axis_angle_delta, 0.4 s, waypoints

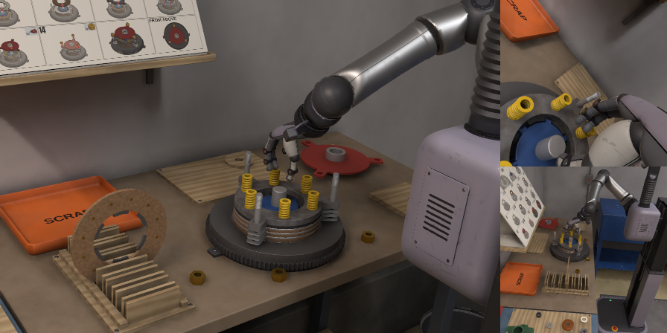R 476 -13 143, 1 -1 -100, 100 -2 1, 39, tips 13 15 104, 20 66 105, 5 66 105, -8 34 55. Base. Camera -399 767 676, 71 -57 -41, -60 -80 8

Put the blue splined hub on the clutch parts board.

position: 0.1 0.0 -5.1; rotation: -1.00 0.10 0.00 3.0; gripper: 4.0; thumb: 0.0 -0.2 0.0; index: 0.0 -0.1 0.0; middle: 0.0 -0.1 0.0; ring: 0.0 0.0 0.1
base: 0.0 0.0 0.0
